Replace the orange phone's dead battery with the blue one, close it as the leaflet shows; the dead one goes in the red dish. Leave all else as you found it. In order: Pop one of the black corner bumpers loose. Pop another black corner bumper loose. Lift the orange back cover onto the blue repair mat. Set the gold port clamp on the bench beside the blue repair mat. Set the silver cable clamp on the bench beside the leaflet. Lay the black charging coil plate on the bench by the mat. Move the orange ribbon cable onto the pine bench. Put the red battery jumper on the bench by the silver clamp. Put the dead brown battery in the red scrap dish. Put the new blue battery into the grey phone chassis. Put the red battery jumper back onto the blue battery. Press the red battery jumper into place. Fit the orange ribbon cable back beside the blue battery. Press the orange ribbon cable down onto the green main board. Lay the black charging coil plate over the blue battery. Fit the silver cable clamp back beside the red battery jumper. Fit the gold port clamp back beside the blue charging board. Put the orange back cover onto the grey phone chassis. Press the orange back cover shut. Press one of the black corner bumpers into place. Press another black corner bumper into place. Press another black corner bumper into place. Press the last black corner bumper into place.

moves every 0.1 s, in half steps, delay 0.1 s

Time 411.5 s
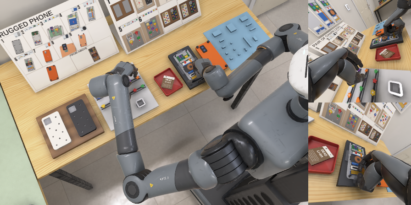C568 R542780393496600502487498599000t517534606i525553608m506544571r487541563e627735412 L473759380513598515463519409021t517472623i525434625m506435625r486434621e487734271

Rt500496500i500503500
Rt500492502i501509501m500500501
Rt500491502i501512501m500500502r500500502
Rt500496501i501512501m500500503
Rt500501499i501509500r500500502
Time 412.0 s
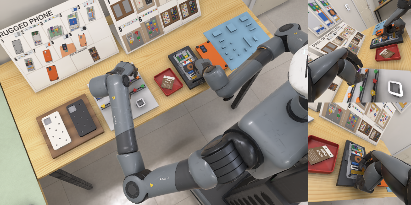C568 R543780393496600502487498599011t517526608i525563609m506544572r487541565e627735412 L473759380513598515463519409021t517472623i525434625m506435625r486434621e487734271

Rt500502499m500500502
Ri500499500r500500501
hold
Ri500496501
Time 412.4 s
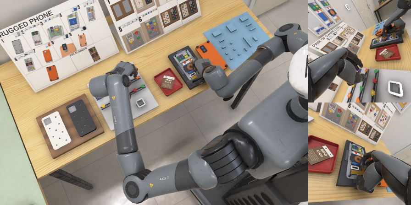C568 R543780393496600502487498599012t517528607i526568609m506544575r487541566e627735412 L473759380513598515463519409021t517472623i525434625m506435625r486434621e487734271

hold
R500496500i500497500
R500492500
R500486500e497490507
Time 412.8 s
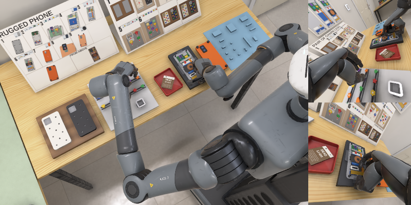C568 R542779393496600502487498599010t517528607i526565609m506544575r487541566e627735412 L473759380513598515463519409021t517472623i525434625m506435625r486434621e487734271

R500484500
R500490500
hold
hold
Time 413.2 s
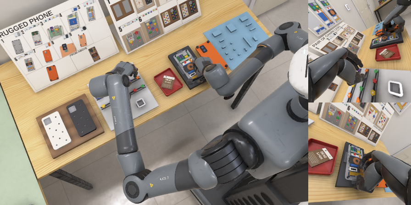C568 R542777393496600502487498599010t517528607i526564609m506544575r487541566e626734413 L473759380513598515463519409021t517472623i525434625m506435625r486434621e487734271

hold
R501484502498498497500
R499472503497498495500
R501474504498490494500
R504482507499482496500
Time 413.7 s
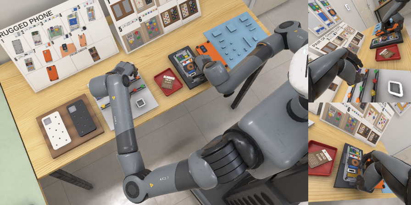C568 R543772394499600500483500599010t517528607i526564609m506544575r487541566e626732414 L473759380513598515463519409021t517472623i525434625m506435625r486434621e487734271

R509490511499474498500
R510496512500468500500
R512500514500464500500
R512500514500464500500
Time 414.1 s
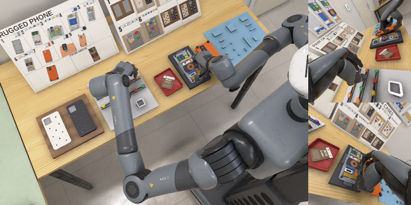C568 R545771396500600500461500592010t517528607i526564609m506544575r487541566e634726417 L473759380513598515463519409021t517472623i525434625m506435625r486434621e487734271

R512500514498466501500e549460516
R512500514498466501500
R512500514500466500500
R512500514500464500500
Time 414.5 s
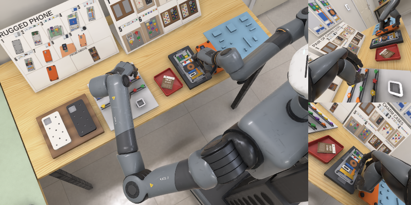C568 R547771399500600500438500579010t517528607i526564609m506544575r487541566e645718420 L473759380513598515463519409021t517472623i525434625m506435625r486434621e487734271

R512500514500464500500
R512498514498466501500
R509498513498466501500
R510500515500466500500
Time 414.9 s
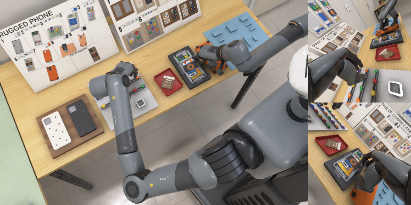C568 R549771402500600500419500559010t517528607i526564609m506544575r487541566e654710420 L473759380513598515463519409021t517472623i525434625m506435625r486434621e487734271

R510500515500466500500
R510500515500466500500e528458499
R512500514500466500500e523454499
R512500514498466501500e519460497
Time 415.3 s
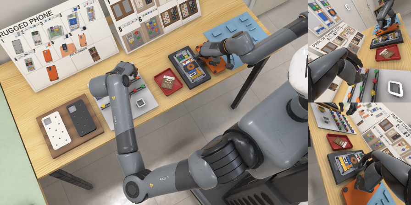C568 R552771406500600500407500536010t517528607i526564609m506544575r487541566e660701420 L473759380513598515463519409021t517472623i525434625m506435625r486434621e487734271

R510500515498464501500
R510500515500464500500
R512500514500466500500
R512500514499466498500
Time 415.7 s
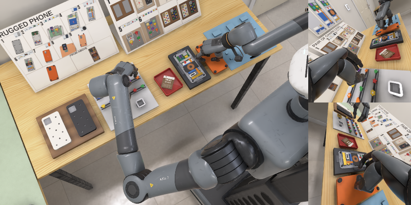C568 R554771409500600500400500510010t517528607i526564609m506544575r487541566e663694419 L473759380513598515463519409021t517472623i525434625m506435625r486434621e487734271

R510500515499466498500
R509498513500466500500
R510500515500464500500
R512500514500464500500
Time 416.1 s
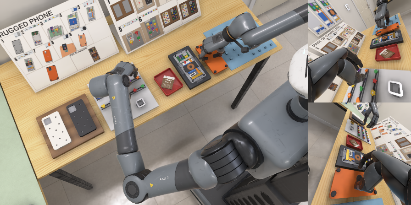C568 R556771412500600500401500483010t517528607i526564609m506544575r487541566e662687420 L473759380513598515463519409021t517472623i525434625m506435625r486434621e487734271

R510498515500466500500
R512500514499466498500
R510500512499464498500
R508498512500466500500
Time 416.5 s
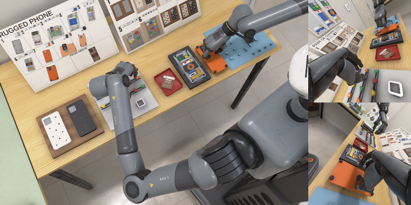C568 R559771415500600500409500458010t517528607i526564609m506544575r487541566e659684421 L473759380513598515463519409021t517472623i525434625m506435625r486434621e487734271

R504500507500478500500
Re492496503
R502500499
hold
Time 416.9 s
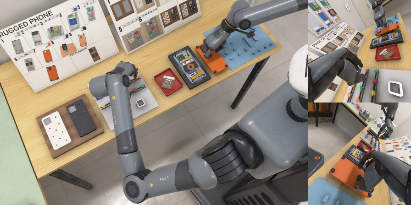C568 R559771416500600500414500449010t517528607i526564609m506544575r487541566e658683421 L473759380513598515463519409021t517472623i525434625m506435625r486434621e487734271

hold
Rt500497504i500505506m500500504
Rt499487512i501517514m500505522
Rt499471516i503532515m500529543
Rt500465510i503531508m500552542
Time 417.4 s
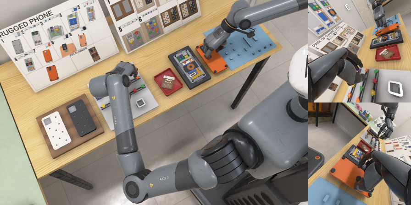C568 R559771416500600500414500450025t517520616i526577621m506545590r487541566e658683421 L473759380513598515463519409021t517472623i525434625m506435625r486434621e487734271

Ri502523499m500555524
Ri501510498m500533506
Rt500495499m500516500
hold
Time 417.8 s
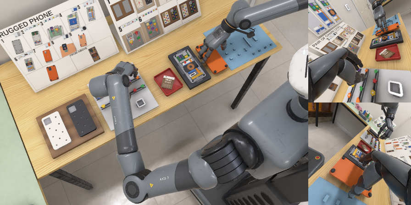C568 R559771416500600500414500450096t517489623i529605624m506602625r487541566e658683421 L473759380513598515463519409021t517472623i525434625m506435625r486434621e487734271

Rt500502501i500498501m500496500
R500508500t500506502i499493501m500495500
R500516500t500506501i499493501m500495500
R500518500t500505501i500496500m500497500
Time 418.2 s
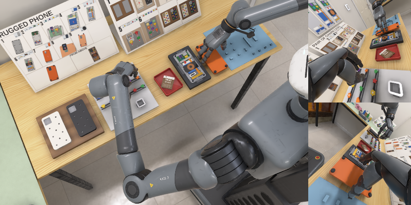C568 R559772416500600500414500450093t517491623i528600626m506601625r487541566e657684422 L473759380513598515463519409021t517472623i525434625m506435625r486434621e487734271

R500518500t500504501i500503499
R500518500t500511502i500500499m500494500r500500498
R500516500t500500499i500503498m500499500r500500501
R500510500t500506500m500497500r500500499
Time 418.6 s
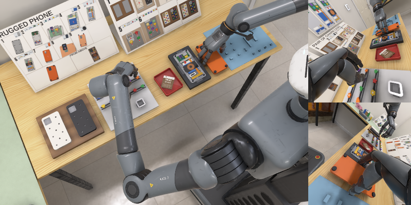C568 R559776416500600500414500450079t517500625i528594627m506596625r487541565e656686422 L473759380513598515463519409021t517472623i525434625m506435625r486434621e487734271

Rt500494499i500501499m500503500r500500501
Ri501506497
Ri500503497
R500500500i501506497
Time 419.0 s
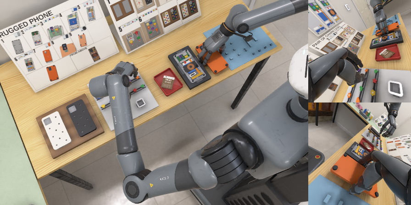C568 R559777416500600500414500450084t517496624i528594627m506598625r487541566e656686422 L473759380513598515463519409021t517472623i525434625m506435625r486434621e487734271

Ri500503499
Rt500502500i500496500m500497500
Rt500508500i499489501m500492500
Rt500511500i499488500m500488500
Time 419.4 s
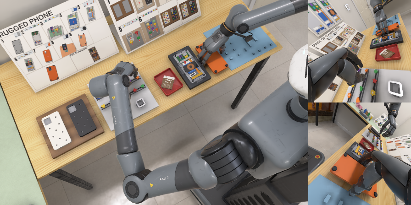C568 R559777416500600500414500450087t517495624i528598624m506598625r487541566e656686422 L473759380513598515463519409021t517472623i525434625m506435625r486434621e487734271

Rt500510500i499495500m500495500
Rt500499500i500499500
Rt500508501i500496501m500497500r500500499
Rt501517500i499491500m500491499r500500497
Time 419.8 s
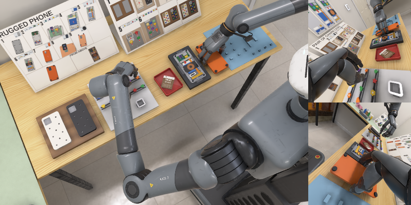C568 R559777416500600500414500450074t517500624i528590625m506591625r487541566e656686422 L473759380513598515463519409021t517472623i525434625m506435625r486434621e487734271

Rt501526500i499488500m500488499
Ri499488500r500500497
Rt502525499i499487500m500487499r500500497
hold
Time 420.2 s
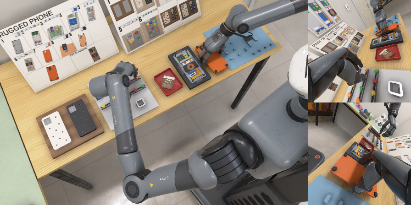C568 R559777416500600500414500450071t516503624i527589625m506590625r487541563e656686422 L473759380513598515463519409021t517472623i525434625m506435625r486434621e487734271

Rr500500497
hold
Rr500501497
hold
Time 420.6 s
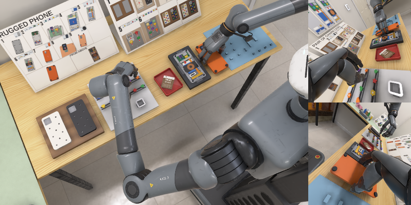C568 R559777416500600500414500450070t516503624i527589625m506590625r487541559e656686422 L473759380513598515463519409021t517472623i525434625m506435625r486434621e487734271

hold
R500488500r500501498
R499478498
R492476496
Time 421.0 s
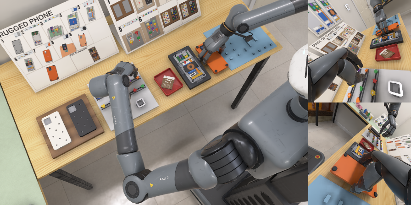C568 R559776416500600500414500450070t516503624i527589625m506590625r487542557e657685422 L473759380513598515463519409021t517472623i525434625m506435625r486434621e487734271

R479480490
R450486478
R423494469e439512521
R412500464500498500500e423518522
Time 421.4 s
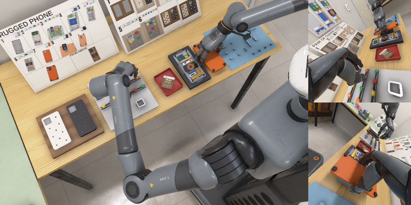C568 R551772413500600499414500450070t517503624i527589625m506590625r486542556e649687425 L474759380513598515463519409021t517472623i525434625m506435625r486434621e487734271

R415502465e424518516
R439510473e443518508
R467518486e462516504
R487514494
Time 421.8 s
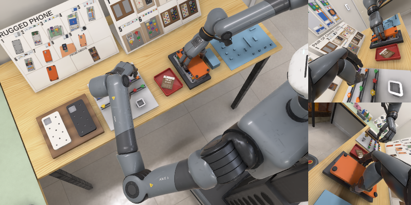C568 R535774406501600499414500449070t517503624i527589625m506590625r486542556e636690427 L473759380513598515463519409021t517472623i525434625m506435625r486434621e487734271

hold
hold
hold
R499502498501500502500
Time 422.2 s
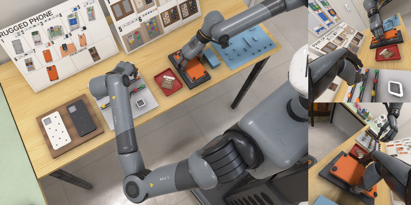C568 R535775406500600500414500449070t517503624i527589625m506590625r486542556e635691427 L473759380513598515463519409021t517472623i525434625m506435625r486434621e487734271

R499504498502500503500
R498504497
R499504498501502502500
R499506498
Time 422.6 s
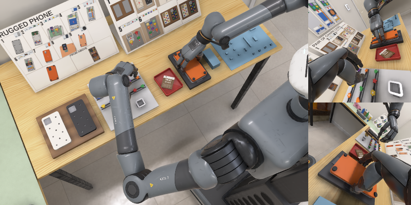C568 R534776406499600501414499449070t517503624i527589625m506590625r486542556e636691427 L473759380513598515463519409021t517472623i525434625m506435625r486434621e487734271

R500506500
hold
hold
Rt502520500i499489500m500490499
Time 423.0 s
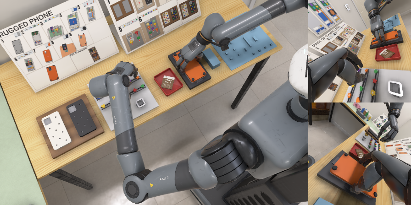C568 R534777405498600501414499450070t517503624i527589625m506590625r486542556e636692427 L473759380513598515463519409021t517472623i525434625m506435625r486434621e487734271

Rt501507500i500496500m500496500
Rt500499500i500501500m500501500
hold
Rt500499500i500502500m500502500
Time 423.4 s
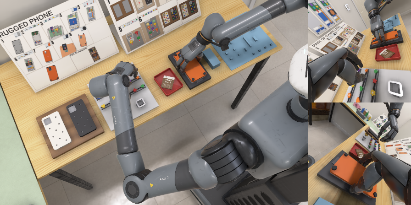C568 R534777406498600501414499450074t517500624i528590625m506590625r486542556e636692427 L473759380513598515463519409021t517472623i525434625m506435625r486434621e487734271

Rt500499500i500503500m500503500
Rt500496500i501506500m500507500r500500501
Rt500494500i501507500m500509500r500499505
Rm500508500r500497506
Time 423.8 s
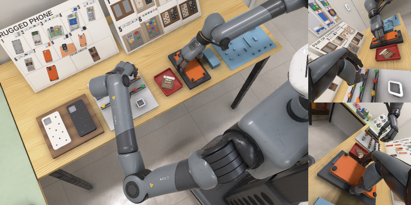C568 R534777406498600501414499450082t517497624i528595625m506596625r486542557e636692427 L473759380513598515463519409021t517472623i525434625m506435625r486434621e487734271

Rt500499500m500503500r500498507
Rm500499500r500499505
Rr500500504
hold
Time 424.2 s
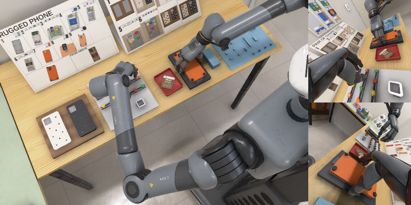C568 R534777406499600501414499450088t517495624i528599625m506600625r487540565e635692427 L473759380513598515463519409021t517472623i525434625m506435625r486434621e487734271

hold
hold
R500494500
R500490500
R500484500
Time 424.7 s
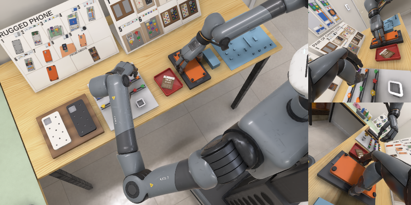C568 R534776406499600501414499450088t517495624i528599625m506599625r487540566e636691427 L473759380513598515463519409021t517472623i525434625m506435625r486434621e487734271

R500484500
R500488500
hold
hold
